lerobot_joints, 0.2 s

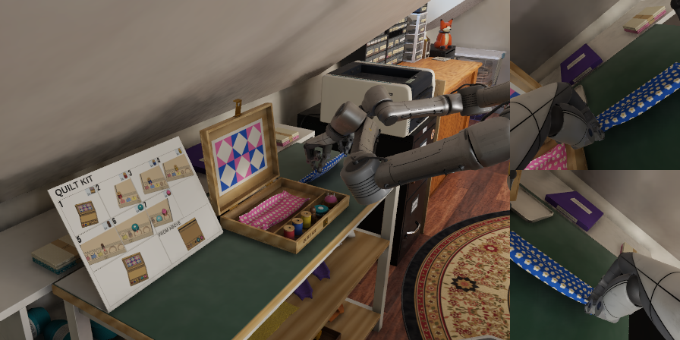R joints 44 52 -52 102 36 -68 59, 707 -252 70, -2 0 -100, 100 -1 -2, 0, tips 17 43 135, 18 56 136, 7 48 68, -11 46 60. L joints 59 13 -61 83 23 -85 71, 707 -46 70, -2 0 -100, -100 1 2, 0, tips 18 -47 134, 17 -63 136, 7 -49 68, -11 -47 60. Torso joints 677. Base. Camera 25 1358 738, 51 -76 -40, -83 -55 0
{"right_j1.pos": 43.7, "right_j2.pos": 51.9, "right_j3.pos": -52.0, "right_j4.pos": 102.4, "right_j5.pos": 35.8, "right_j6.pos": -67.8, "right_j7.pos": 59.0, "right_grip.pos": 0, "right_thumb_x.pos": 17.1, "right_thumb_y.pos": 42.6, "right_thumb_z.pos": 134.9, "right_index_x.pos": 18.3, "right_index_y.pos": 56.1, "right_index_z.pos": 135.9, "right_middle_x.pos": 6.8, "right_middle_y.pos": 48.4, "right_middle_z.pos": 67.8, "right_ring_x.pos": -10.7, "right_ring_y.pos": 46.1, "right_ring_z.pos": 60.4, "left_j1.pos": 58.5, "left_j2.pos": 13.5, "left_j3.pos": -61.1, "left_j4.pos": 83.1, "left_j5.pos": 23.1, "left_j6.pos": -84.5, "left_j7.pos": 71.1, "left_grip.pos": 0, "left_thumb_x.pos": 18.0, "left_thumb_y.pos": -47.5, "left_thumb_z.pos": 134.3, "left_index_x.pos": 17.2, "left_index_y.pos": -62.5, "left_index_z.pos": 135.6, "left_middle_x.pos": 7.3, "left_middle_y.pos": -48.8, "left_middle_z.pos": 67.6, "left_ring_x.pos": -10.9, "left_ring_y.pos": -46.9, "left_ring_z.pos": 60.1, "t1.pos": 676.9, "forward.pos": 0.0, "left.pos": 0.0, "turn_left.pos": 0.0}

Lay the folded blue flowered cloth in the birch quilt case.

{"right_j1.pos": 46.1, "right_j2.pos": 52.3, "right_j3.pos": -50.7, "right_j4.pos": 103.7, "right_j5.pos": 35.0, "right_j6.pos": -69.1, "right_j7.pos": 59.6, "right_grip.pos": 0, "right_thumb_x.pos": 22.2, "right_thumb_y.pos": 79.8, "right_thumb_z.pos": 116.1, "right_index_x.pos": 25.2, "right_index_y.pos": 19.2, "right_index_z.pos": 115.2, "right_middle_x.pos": 6.8, "right_middle_y.pos": 47.9, "right_middle_z.pos": 68.2, "right_ring_x.pos": -10.6, "right_ring_y.pos": 45.3, "right_ring_z.pos": 61.0, "left_j1.pos": 61.4, "left_j2.pos": 15.3, "left_j3.pos": -60.3, "left_j4.pos": 85.0, "left_j5.pos": 23.2, "left_j6.pos": -85.7, "left_j7.pos": 71.0, "left_grip.pos": 0, "left_thumb_x.pos": 22.0, "left_thumb_y.pos": -82.3, "left_thumb_z.pos": 116.1, "left_index_x.pos": 24.0, "left_index_y.pos": -27.7, "left_index_z.pos": 117.2, "left_middle_x.pos": 7.3, "left_middle_y.pos": -48.3, "left_middle_z.pos": 67.9, "left_ring_x.pos": -10.9, "left_ring_y.pos": -46.3, "left_ring_z.pos": 60.4, "t1.pos": 677.0, "forward.pos": -0.1, "left.pos": -0.1, "turn_left.pos": 0.0}
